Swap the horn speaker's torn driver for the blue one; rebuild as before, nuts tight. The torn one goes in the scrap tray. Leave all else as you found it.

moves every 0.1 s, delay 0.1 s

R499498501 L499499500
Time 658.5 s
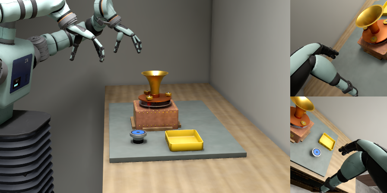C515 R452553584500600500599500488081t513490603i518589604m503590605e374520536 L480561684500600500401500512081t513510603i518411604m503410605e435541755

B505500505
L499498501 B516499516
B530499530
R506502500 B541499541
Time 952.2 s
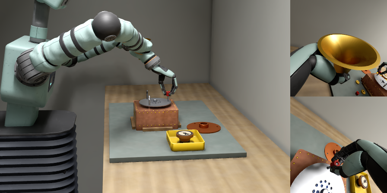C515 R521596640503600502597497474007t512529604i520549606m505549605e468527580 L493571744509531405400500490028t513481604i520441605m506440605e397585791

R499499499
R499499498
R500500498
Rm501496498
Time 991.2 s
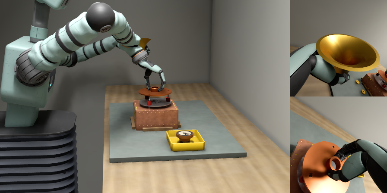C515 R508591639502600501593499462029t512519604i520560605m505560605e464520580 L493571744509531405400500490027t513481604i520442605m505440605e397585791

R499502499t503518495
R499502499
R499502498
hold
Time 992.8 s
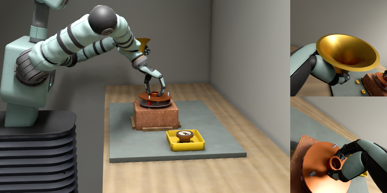C515 R508596639501600502593500462029t512520604i520561605m505560605e466522581 L493572744509531405400500490027t513481604i520442605m505440605e397585791

hold
R499499499
R499497499
R499495499
R498494499
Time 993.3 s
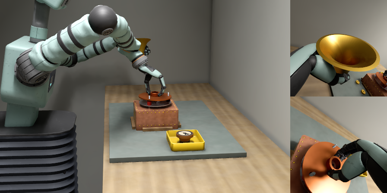C515 R508595639501600501593500462029t512520604i520561605m505560605e465522581 L493572744509531405400500490027t513481604i520442605m505440605e397585791

R498495499
hold
hold
Li499506499m501507498
hold
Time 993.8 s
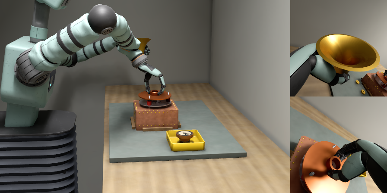C515 R508595639501600501593500463029t512520604i520561605m505560605e465521581 L493571744509531405400500490027t513481604i520442605m505440605e397585791

hold
hold
R499497500
hold
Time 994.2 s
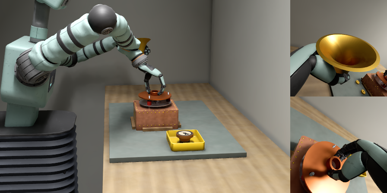C515 R508594639501600501593500462029t512520604i520561605m505560605e465521581 L493571744509531405400500490028t513481604i519442605m506440605e397585791

hold
hold
R498498499500500499500t503517496i498489497m500490496
R498499499499500498500
R499500499
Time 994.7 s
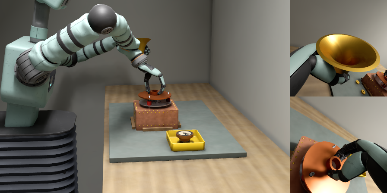C515 R508594639502600501593498463029t512519604i519560605m505560605e465521581 L493571744509531405400500490028t513481604i519442605m506440605e397585791

R499502499500501500500
R499504499
R498504499
hold
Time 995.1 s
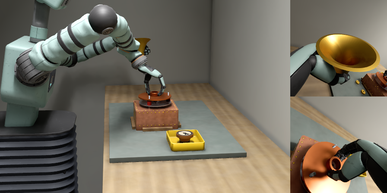C515 R507596639502600501592498462029t512519604i519560605m505560605e466522581 L493571744509531405400501490028t513481604i519442605m506440605e397585791

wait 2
R499500499
R499498499
R499496499
R499495499
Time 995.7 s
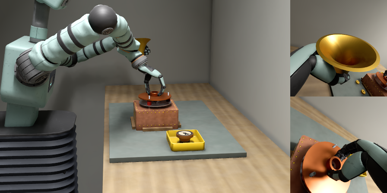C515 R508595639502600501592499462029t512519604i519560605m505560605e465521581 L493572744509531405400500490028t513481604i519442605m506440605e397585791

hold
R498497499
hold
hold
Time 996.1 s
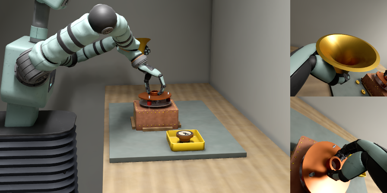C515 R508595639502600501592498462029t512519604i519560605m505560605e465521581 L493571744509531405400500490028t513481604i519442605m506440605e397585791

R499498499501501501500
R500498498501501503500 Lt502488498i500506499m499507498
hold
R499498499
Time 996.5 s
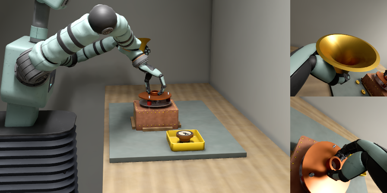C515 R508595639500600501592501461029t512519604i519560605m506560605e465521581 L493571744509531405400500490028t513481604i520442605m505441605e397585791

R499500499
R499502499
R499502499
R499502499
